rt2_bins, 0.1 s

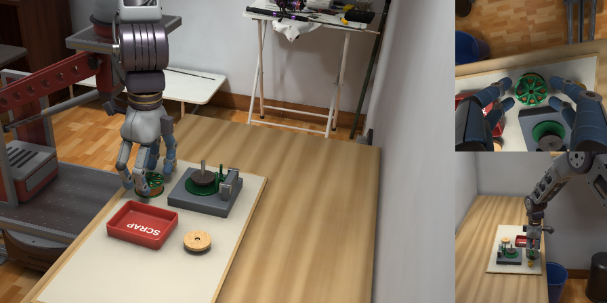R 592 -546 42, 0 0 -100, 15 99 0, 58, tips 19 -37 147, 18 37 147, -18 37 147, -18 -37 147. Base. Camera 942 -1257 561, -23 83 -51, 96 29 4

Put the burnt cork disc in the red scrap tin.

0 130 129 137 128 128 130 133 128 128 128 128 128 128 128 128 128 128 128 128 128 128 128
